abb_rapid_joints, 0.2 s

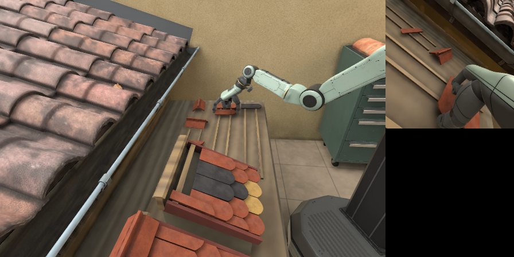R joints 60 37 68 23 -77 -40, 510 -555 839, -2 0 -100, 94 -33 -2, 72, tips 19 7 149, 27 50 76, 5 146 147, -13 45 71. Torso joints 604. Base. Camera 862 491 1468, -10 -83 -55, -98 18 -10
MoveAbsJ [59.7,37.5,67.5,22.8,-77.0,-39.9], vmax, fine, tool0;
g_MoveTo 72.1;
Set_thumb [18.6,6.8,148.6];
Set_index [27.4,50.0,76.5];
Set_middle [5.1,145.9,147.1];
Set_ring [-13.2,45.2,70.6];
Set_torso [604.1];
Set_base [0.0,0.0,0.0];

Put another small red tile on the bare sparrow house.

MoveAbsJ [59.6,38.0,69.8,22.6,-79.6,-38.7], vmax, fine, tool0;
g_MoveTo 57.3;
Set_thumb [18.1,14.3,148.7];
Set_index [27.5,50.1,76.8];
Set_middle [5.7,139.2,149.4];
Set_ring [-13.1,44.7,71.0];
